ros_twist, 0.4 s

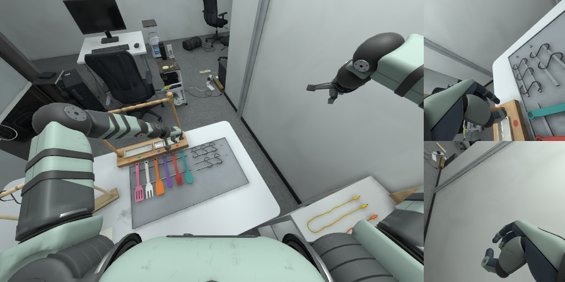R 562 -446 462, 2 -32 -95, 87 -46 17, 7, tips 15 25 90, 15 53 92, 6 36 62, -8 34 56. L 583 190 162, 6 6 -100, -74 67 0, 7, tips 13 -26 104, 13 -53 105, 5 -37 62, -9 -34 55. Base. Head 0 55. Camera 128 0 807, 57 0 -82, 0 -100 0

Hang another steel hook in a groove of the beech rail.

right_twist: {linear: {x: 0.000, y: -0.001, z: 0.000}, angular: {x: 0.00, y: 0.00, z: 0.00}}
right_gripper: {position: 0.007}
right_thumb: {thumb_x: 0.000, thumb_y: 0.000, thumb_z: 0.000}
right_index: {index_x: 0.000, index_y: 0.000, index_z: 0.000}
right_middle: {middle_x: 0.000, middle_y: 0.000, middle_z: 0.000}
right_ring: {ring_x: 0.000, ring_y: 0.000, ring_z: 0.000}
left_twist: {linear: {x: 0.013, y: -0.127, z: -0.178}, angular: {x: -0.09, y: 0.10, z: 0.13}}
left_gripper: {position: 0.006}
left_thumb: {thumb_x: 0.000, thumb_y: 0.000, thumb_z: 0.000}
left_index: {index_x: 0.000, index_y: 0.000, index_z: 0.000}
left_middle: {middle_x: 0.000, middle_y: 0.000, middle_z: 0.000}
left_ring: {ring_x: 0.000, ring_y: 0.000, ring_z: 0.000}
cmd_vel: {linear: {x: 0.000, y: 0.000}, angular: {z: 0.000}}
head: {pan: 0.00, tilt: 0.00}
